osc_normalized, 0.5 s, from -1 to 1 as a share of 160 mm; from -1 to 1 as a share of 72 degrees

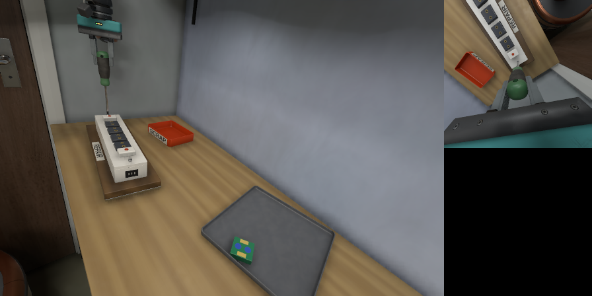R 527 364 267, 1 0 -100, -99 11 -1, 33. Camera 584 -435 389, 43 78 -45, 90 -39 19

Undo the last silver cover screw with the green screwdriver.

[-0.005, -0.003, 0.001, 0.003, 0.002, 0.825, 0.99]
